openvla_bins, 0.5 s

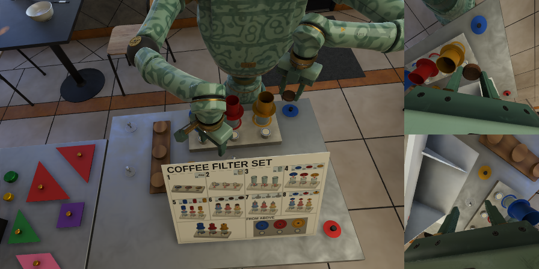R 31 30 725, 9 51 85, -71 -57 41, 60. L 278 -131 793, 2 60 80, 81 46 -36, 40. Base. Camera 838, -9 -51 -85

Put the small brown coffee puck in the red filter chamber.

128 128 128 128 128 128 138 36 108 129 128 129 127 80 128 128 128
